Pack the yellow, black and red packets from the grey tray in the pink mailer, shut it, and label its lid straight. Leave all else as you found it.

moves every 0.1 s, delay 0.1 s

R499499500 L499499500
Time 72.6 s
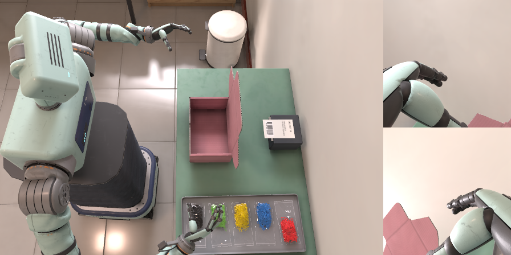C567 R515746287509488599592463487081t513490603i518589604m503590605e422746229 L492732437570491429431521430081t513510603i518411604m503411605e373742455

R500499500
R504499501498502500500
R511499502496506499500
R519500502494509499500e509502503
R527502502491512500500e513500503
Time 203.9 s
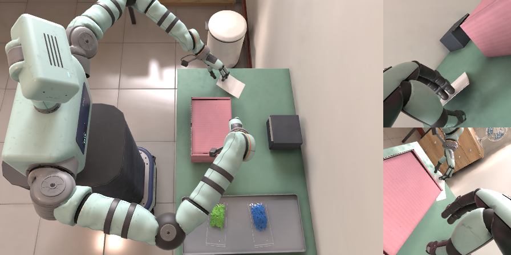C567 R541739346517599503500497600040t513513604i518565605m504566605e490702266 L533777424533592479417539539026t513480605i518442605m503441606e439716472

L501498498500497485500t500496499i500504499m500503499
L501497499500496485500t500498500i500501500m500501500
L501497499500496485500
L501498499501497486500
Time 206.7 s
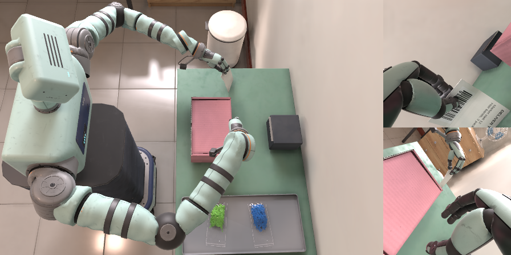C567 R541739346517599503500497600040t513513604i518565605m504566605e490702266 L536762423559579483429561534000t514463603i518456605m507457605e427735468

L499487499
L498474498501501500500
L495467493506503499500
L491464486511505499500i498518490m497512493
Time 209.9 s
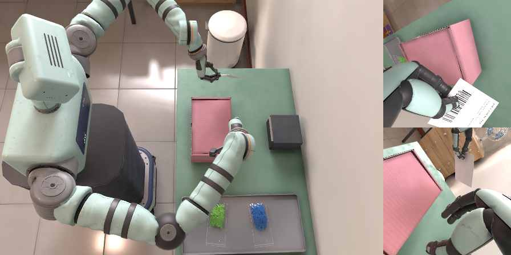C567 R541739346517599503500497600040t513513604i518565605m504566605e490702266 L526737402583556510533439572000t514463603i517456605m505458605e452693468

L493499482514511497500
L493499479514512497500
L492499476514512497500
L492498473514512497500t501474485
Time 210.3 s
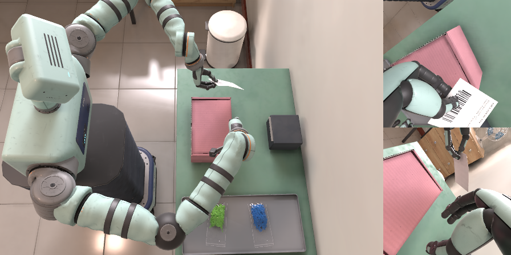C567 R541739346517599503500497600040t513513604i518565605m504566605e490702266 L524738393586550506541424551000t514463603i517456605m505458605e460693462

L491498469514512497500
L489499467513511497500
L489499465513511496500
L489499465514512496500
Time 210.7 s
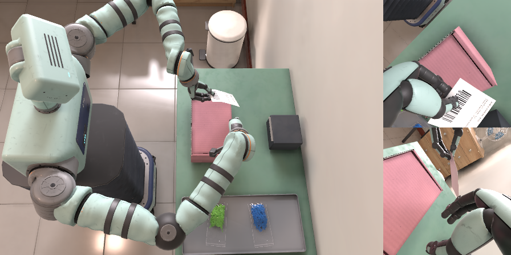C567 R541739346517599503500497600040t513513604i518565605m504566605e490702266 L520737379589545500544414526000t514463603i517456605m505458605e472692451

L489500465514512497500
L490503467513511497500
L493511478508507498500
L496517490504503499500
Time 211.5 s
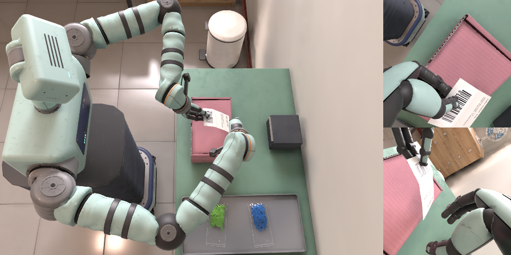C567 R541739346517599503500497600040t513513604i518565605m504566605e490702266 L517744365591542494542409501000t514463603i517456605m505458605e482694436

hold
hold
L499499501
hold
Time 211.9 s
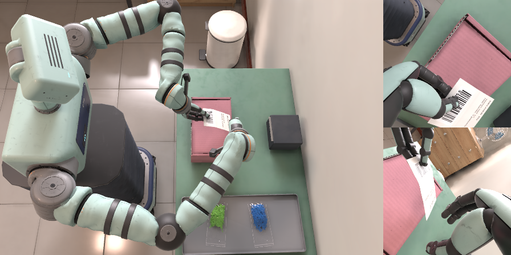C567 R541739346517599503500497600040t513513604i518565605m504566605e490702266 L517744365591542494542409501000t514463603i517456605m505458605e482694436

hold
hold
R493504509 L496505500507501500500
R488509519 L494511500514502500500
R486511522500499500500 L495513500514502501500
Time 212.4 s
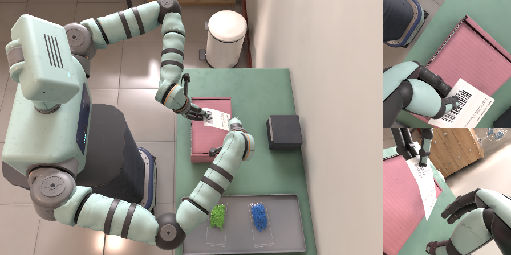C567 R539741349517599503499497600040t513513604i518565605m504566605e490703267 L516746365590542496542410494000t514463603i517456605m505458605e483693432

R486511521 L495514500510502503500t500474486
R486511521e502504512 L495514500505501504500
R486511522 L496514500502500505500
R486511521500499499500 L496514501500500506500
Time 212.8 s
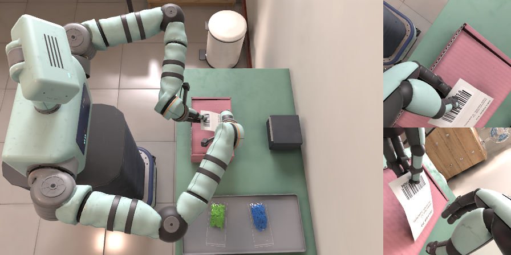C567 R533747358517599503499497600040t513513604i518565605m504566605e491705272 L514753365588547500546413482000t513463603i517456605m505458605e485695428

R486513518 L496514500500500505500
R487518511 L498507500500500503500
R488521503 L499501500
R492516499
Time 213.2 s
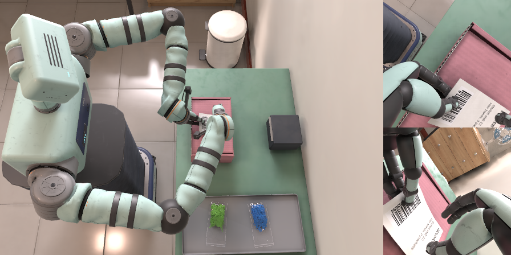C567 R528754365517598503498497600040t513513604i518565605m504566605e490709275 L514758366585553499552416482000t513463604i517456605m505458605e485698428

R496509499
R499506500
R499505500
R499505500
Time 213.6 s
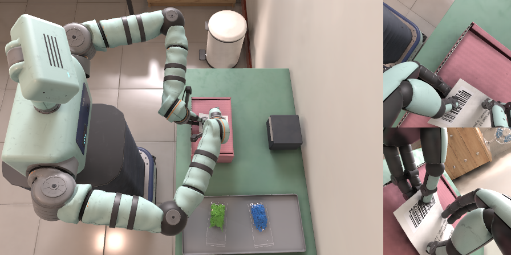C567 R527759365518598503498497600040t513513604i518565605m504566605e490712275 L514758365585553499552416482000t513463604i517456605m505458605e485698428

R499505500
R499504499
R500503499i500501501
R505503499
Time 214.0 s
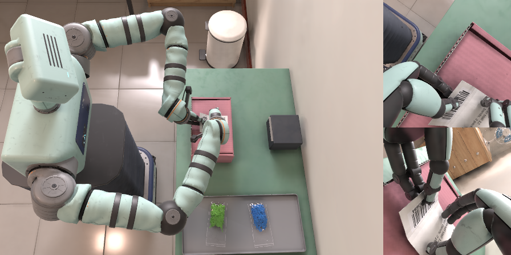C567 R527760365517598504498497600040t513513604i518565605m504566605e490712275 L514758365585553499552416482000t513464604i517456605m505458605e485698428

R510503499
R512502499
R511501499
R502501499
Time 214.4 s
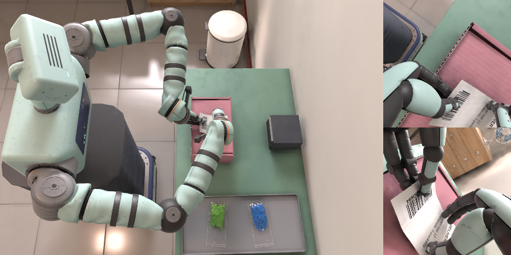C567 R531761365517598503498497600041t514513604i518566606m504566605e490713278 L514758365585552499551416482000t513464604i517456605m505458605e485698428

R492501499t498500500
R486501499
R484501500
R489502500
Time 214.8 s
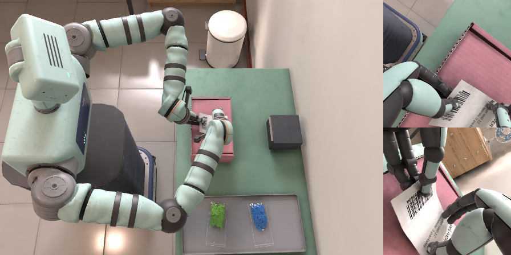C567 R527761365518598504498497600040t512513604i516566606m504566605e490713275 L513758365585553499552416482000t513464604i517456605m505458605e485698428

Ri502499499
hold
Rt502500500
R498502499i502499500 Lt500479489i499514493m499509494
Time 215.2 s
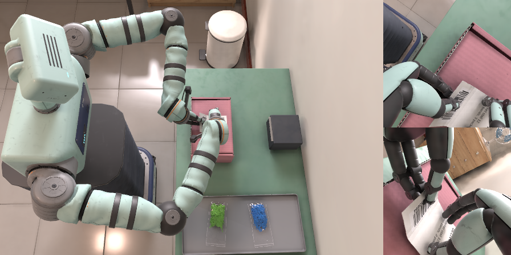C567 R527761365518598504498497600040t511513604i517566605m504566605e490713275 L513758365585553499552416482000t513464604i517456605m505458605e485698428

Lt500492497i500505498m500503498
Rt503500501 L500498500t500501500i499499500m500499500
Rt503499501i501498501 Lt499501500i499498500m499499500
R498502500500500500500 Lt499501500i500498500m500498500
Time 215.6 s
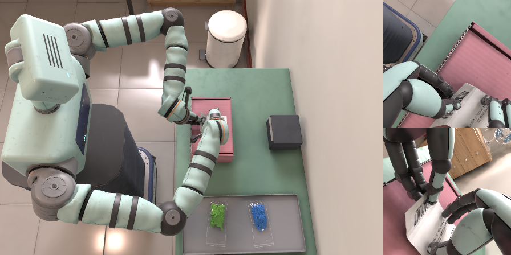C567 R526761365518598503498497600040t511513604i518566605m504566605e490713275 L514758365585553499552416482000t514466604i517455605m506457605e485698428

Rt504499500 Lt499502500i500498500m500498500
Lt499506500i500495500m500494500
Lt499507500i499493500m500492500
Li500493499m498492499
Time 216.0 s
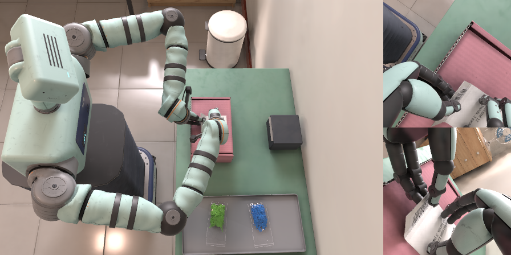C567 R526761365518598503498497600040t512513604i519565606m504566605e490713275 L514758365585553499552416482006t513470604i518450605m506452605e485698428

Ri499500500 Li500494499m499497500
Rt504499501i499501500 Lm498500500
Li500498500
Li500501501
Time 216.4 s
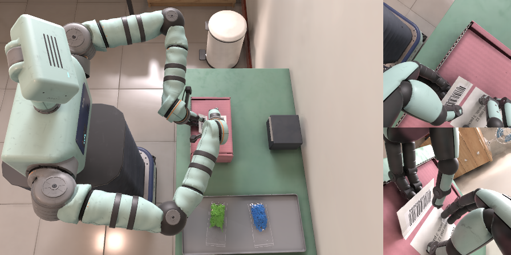C567 R526761365518598503498497600040t513513604i518565606m504566605e490713275 L514758365585552499552416482016t513474604i517443604m504447605e485698428

R499501499 L498498500i500504501
L496498499
L495498499
Rt503499500 L495497500i500503500
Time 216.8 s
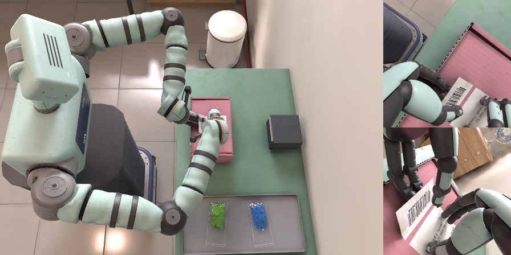C567 R526761365518598503498497600040t514513605i518565606m504566605e490713275 L513758365585552499551416482015t513474604i517445606m503447605e485698428

Rt502499500 L495497500i500503499
Rt501499500 L495497500i501504499
Rt500499500 L495497500
L495497500i501500500
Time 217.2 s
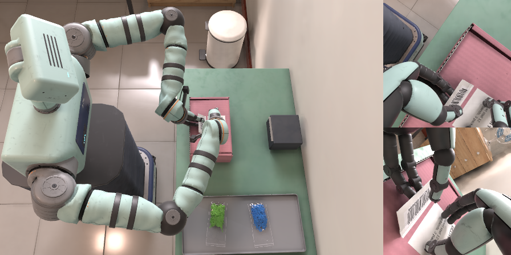C567 R526761365518598503498497600040t515513605i518565606m504566605e490713275 L511757365585552499551416482013t513474604i518448605m503448605e485697428

Rt500499500 L495498500i500499500
Rt499499500 L494498500
L494498499
L494498499
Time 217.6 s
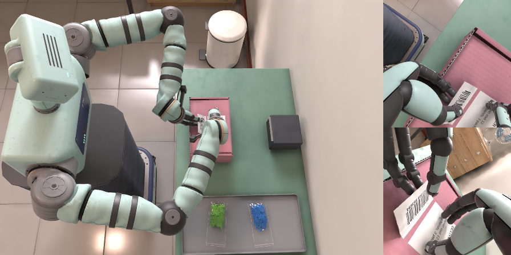C567 R526761365518598503498497600040t514513605i518565606m504566605e490713275 L509757365585552499551416482013t513474604i518448605m503448605e485696428

Rt498499500 L493497500
L492497501
L484496505
Rt498499500 L477494511
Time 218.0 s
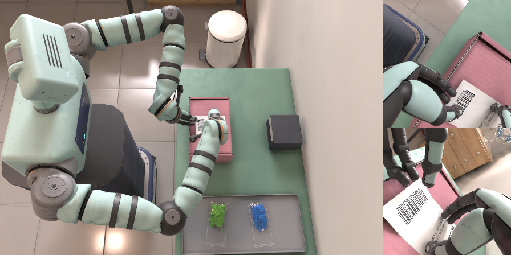C567 R526761365517598503498497600040t514513604i518565606m504566605e490713275 L504756366585552499551416482014t513474604i518448605m503448605e485695428

L480493519
R499501499t497499500 L487494526
R493502500 L494496530
R487502500 L497496532
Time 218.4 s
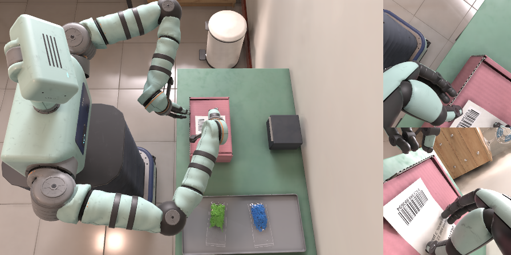C567 R526761365518598503498497600040t512513604i518565606m504566605e490713274 L498754375585552499551416482014t513474604i518448605m503448605e480692438

R483501499 L497496533
R482501499e499498494 L496496533e476501535
R483501499t503500500 L496496533
R483501499t504500500 L497496531
